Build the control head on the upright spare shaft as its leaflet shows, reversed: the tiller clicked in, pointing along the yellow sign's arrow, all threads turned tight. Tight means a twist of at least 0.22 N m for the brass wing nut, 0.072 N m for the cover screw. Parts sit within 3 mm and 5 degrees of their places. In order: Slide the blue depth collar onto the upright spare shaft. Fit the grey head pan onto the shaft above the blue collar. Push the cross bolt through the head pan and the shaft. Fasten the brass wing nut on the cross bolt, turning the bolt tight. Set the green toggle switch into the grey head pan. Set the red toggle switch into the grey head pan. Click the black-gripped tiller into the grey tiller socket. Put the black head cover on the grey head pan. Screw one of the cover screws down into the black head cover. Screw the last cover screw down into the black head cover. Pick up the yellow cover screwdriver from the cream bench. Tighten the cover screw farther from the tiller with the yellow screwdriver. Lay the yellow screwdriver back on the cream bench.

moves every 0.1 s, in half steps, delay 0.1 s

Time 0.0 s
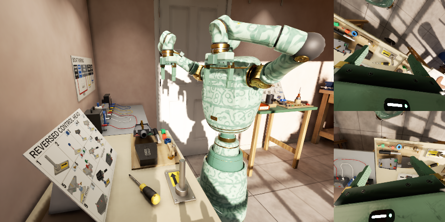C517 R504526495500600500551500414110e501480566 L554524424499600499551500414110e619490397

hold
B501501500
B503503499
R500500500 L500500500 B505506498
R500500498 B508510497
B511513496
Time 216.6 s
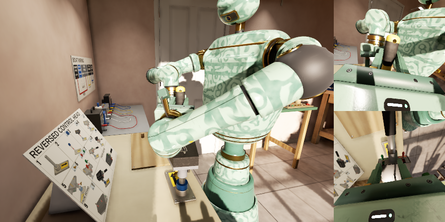C517 R508566410504598480598501522044e485518489 L514532392524479595597500475033e561506325

L500484502500488500500
L500472502500492500500
L502472500
L502480500500496500500
L500488500
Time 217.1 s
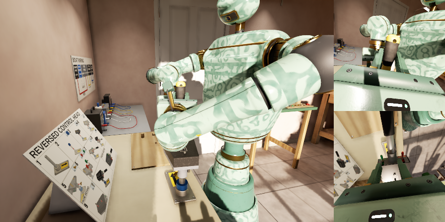C517 R508566410504598480598501522044e485518489 L514527392517479596599501483033e565503322

hold
hold
hold
R494498530504500500521 L500494468
R488498559508500502539 L494488434502498500500
R483506579518500505500 L473494418508486493500
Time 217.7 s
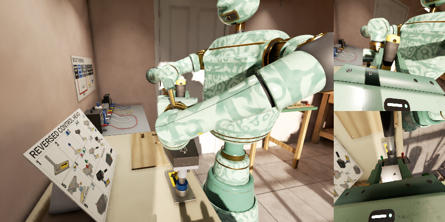C517 R507566412504598482598501522061e484518491 L514526389516479596599501484033e567502321

R483518589528500506500 L451502417519470483500
R485534573526500504500 L442506428530450472500
R489546551518500503500e503518520 L441508442536436462500e553520479
R496548530510500503500 L445508453537430454500
R499542512 L450510459537430448500
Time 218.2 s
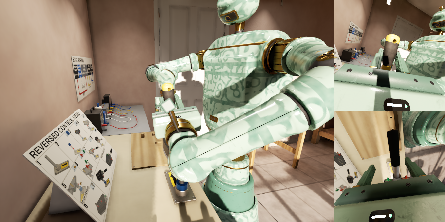C517 R503573431500600499598501522083e483516500 L502526369478460589597482516033e575508318

R500536502 L456518459538432442500
R502528500 L460526460538436440500
R502516500 L464530462540442438500e551496489
L468538466542446434500e532494494
L472544472544454435500e516494497
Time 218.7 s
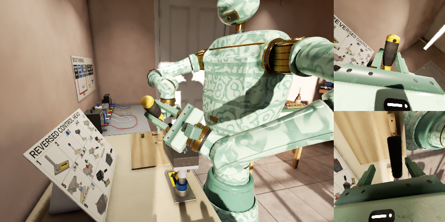C517 R503582432499600501598501522083e484521501 L489531358416465541552429547033e591509313

L475548478544458437500e504502500
L479554483550460439500
L483562487556460439500
L484570493558456441500
L488578499558452443500
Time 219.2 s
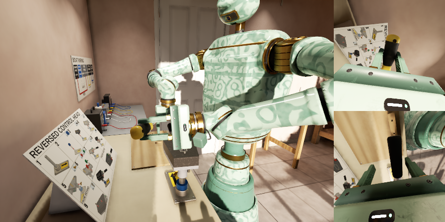C517 R503582432499600501598501522083e484521501 L482544351401513497487402514033e590508313

L494582504551446445500e416494525
L500586508544440443500
L505584512530440436500
L509582519520446427500
L515576523515458419500
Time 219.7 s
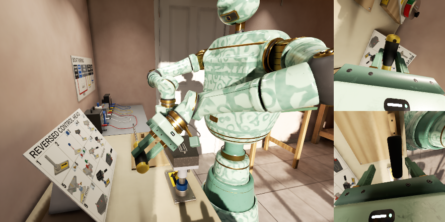C517 R503582432499600501598501522083e484521501 L481567352432567469448427456033e568508321

L516570529515472413500
L516574539519488415500
L515580551525498423500
L512584559521502447500
L506584560511502477500
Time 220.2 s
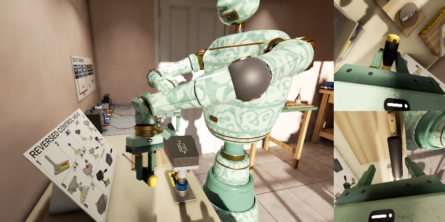C517 R503582432499600501598501522083e484521501 L484589361505597475424487436033e543512343

L503570548
L502550536500500500500
L501526520
L500508508
hold
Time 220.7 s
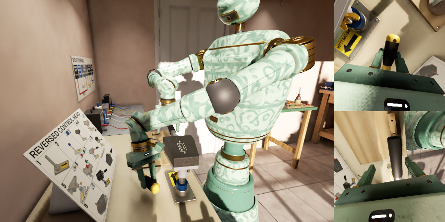C517 R503582432499600501598501522083e484521501 L485605373516597479423499437033e538523358

hold
hold
hold
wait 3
R500498500 L502518498
R500496500500498500460 L502540498502498500500
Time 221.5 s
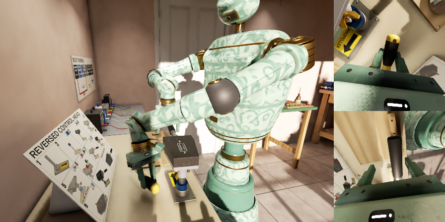C517 R503582432499600501598501522083e484521501 L485605373515597480423499436033e538523358

R500496500500498500460 L502544500
R500498500500500500460 L502536500
R500498500500500500460 L502526500
R502498500500500500460 L500518500
L500510502
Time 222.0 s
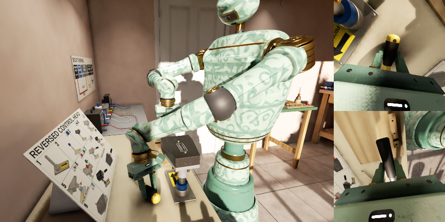C517 R503581432499600501597501522028e484521501 L485615372516597480423500436033e538529363

R502500500500500500522 L500502500500500502519
hold
hold
hold
R500494502 L502496500
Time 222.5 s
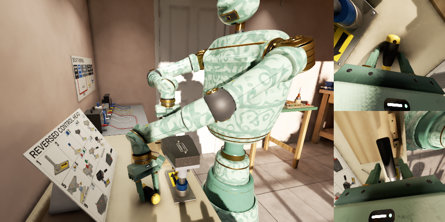C517 R503581432499600501597501522050e484521501 L485616372515597481423499436052e539530363

R500476502 L502476500
R500454500 L500456500
R502438502 L502446496
R502430506 L505440488e498458464
R499422510 L505424480
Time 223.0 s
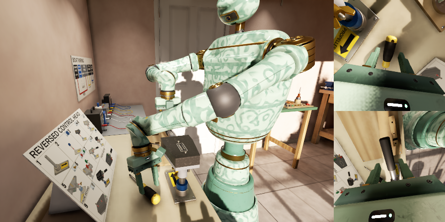C517 R503571433499600501598501522050e482515501 L486607372515597480423499436052e539526358

R499418510 L505412476
R500432508e494454508 L505424478
R500456506 L505446484500500498500
R500478504 L502472492
hold
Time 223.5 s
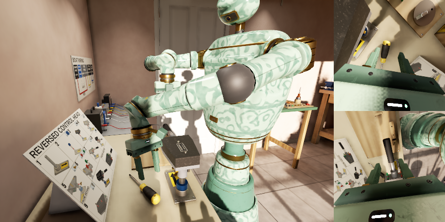C517 R502554435499600501598501522050e481502503 L487589366515597480423499436052e540514347

R500500500
hold
hold
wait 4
L501482486
L502464468
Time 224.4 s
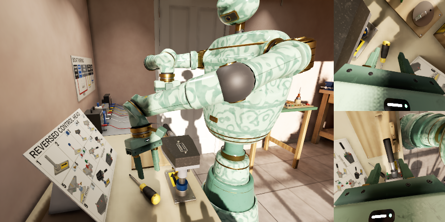C517 R502554435499600501598501522050e480501503 L487589366516597480423499436052e540513347

L505448454
L505440448
L503438446
L503442450
L504456464
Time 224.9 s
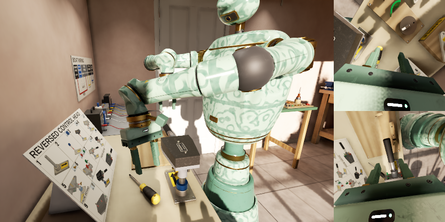C517 R502554435499600501598501522050e480501503 L488574353515597480423499436052e545505339

L503472476
L501486488
hold
hold
hold
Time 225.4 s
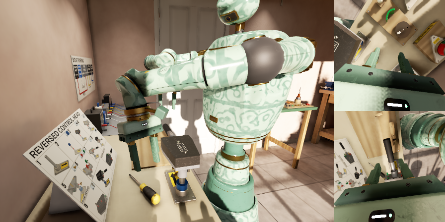C517 R502554435499600501598501522050e480501503 L488569349515597480423499436052e547502336

hold
hold
hold
hold
hold
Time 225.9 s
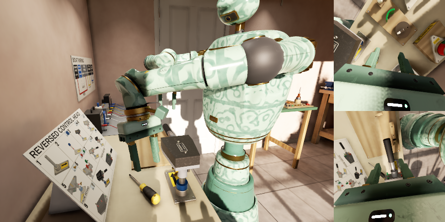C517 R502554435499600501598501522050e480501503 L488569349515597480423499436052e547502336

hold
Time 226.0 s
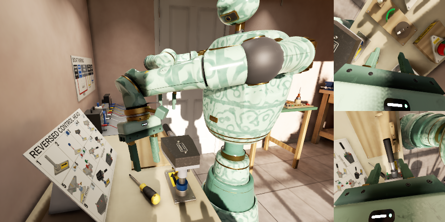C517 R502554435499600501598501522050e480501503 L488569349515597480423499436052e547502336

hold
hold
hold
hold
hold
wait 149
done
